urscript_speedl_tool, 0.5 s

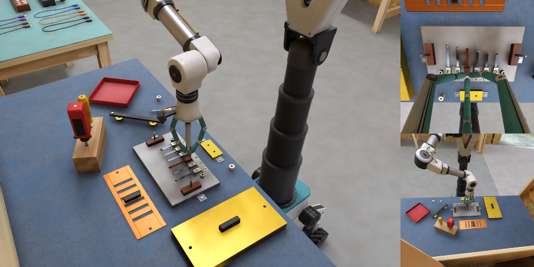R -37 750 758, 0 100 0, -3 0 100, 7, tips 0 -10 198, 9 5 198, -8 5 198. Base. Camera 808, 0 67 75, 100 0 0

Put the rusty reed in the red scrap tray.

speedl(in_tool([0.000, 0.000, 0.014, 0.00, 0.00, 0.00]), a=5)
rq_move(232)
set_thumb([0.000, -0.017, 0.007])
set_index([0.017, 0.009, 0.009])
set_middle([-0.022, 0.011, 0.009])
set_base([0.000, 0.000, 0.000])
